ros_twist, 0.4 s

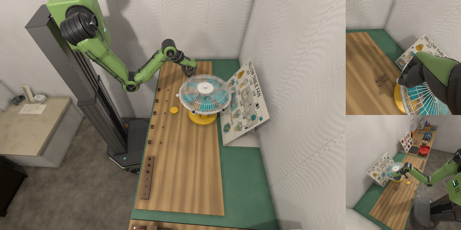R 523 -135 219, -2 -2 -100, 99 11 -2, 0, tips 16 39 124, 15 61 125, 6 45 62, -10 43 56. Base. Camera 362 -919 887, 4 61 -79, 99 -15 -7

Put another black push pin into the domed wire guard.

twist: {linear: {x: 0.001, y: 0.000, z: -0.013}, angular: {x: 0.00, y: 0.00, z: 0.00}}
gripper: {position: 0.000}
thumb: {thumb_x: 0.000, thumb_y: 0.000, thumb_z: 0.000}
index: {index_x: 0.000, index_y: 0.000, index_z: 0.000}
middle: {middle_x: 0.000, middle_y: 0.000, middle_z: 0.000}
ring: {ring_x: 0.000, ring_y: 0.000, ring_z: 0.000}
cmd_vel: {linear: {x: 0.000, y: 0.000}, angular: {z: 0.000}}
